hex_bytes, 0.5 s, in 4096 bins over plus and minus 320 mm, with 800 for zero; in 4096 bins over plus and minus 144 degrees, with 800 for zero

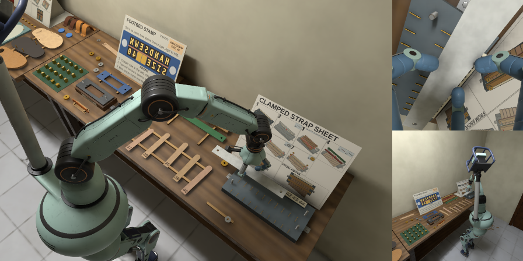R 207 1024 608, 0 100 1, 63 -1 77, 46, tips 0 -33 133, 26 16 133, -26 16 133. Base. Camera 1954, 0 79 61, 100 0 0

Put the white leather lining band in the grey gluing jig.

57C79584D807802806C79800800800800800800800800800800800800
